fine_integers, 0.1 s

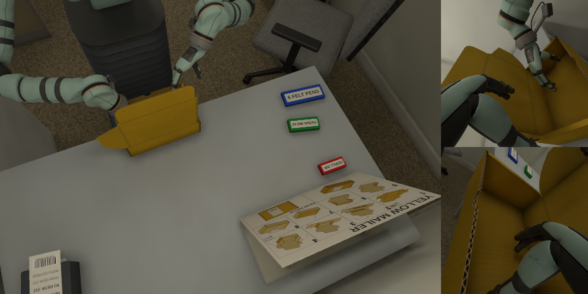R 467 -46 834, 0 0 -100, 56 83 0, 76, tips 13 -7 104, 18 89 104, 6 73 107. L 467 110 976, 29 -5 -96, -37 91 -16, 81, tips 13 10 103, 18 -90 104, 3 -89 105. Base. Camera 958 -45 1760, -32 20 -93, 39 92 6
46697,-4596,83361,9129,30021,-1,7585,1257,-714,10366,1818,8936,10378,639,7327,10713,46687,11001,97575,-5758,27978,-1558,8060,1319,1046,10290,1816,-8967,10404,349,-8947,10532,0,0,0

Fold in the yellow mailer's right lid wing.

46378,-4675,86928,9128,30084,-90,8038,1264,-925,10330,1810,8999,10365,388,8724,10560,45636,10664,96186,-6997,28867,-872,8060,1321,1058,10286,1808,-8967,10423,356,-8920,10516,10,-1,0
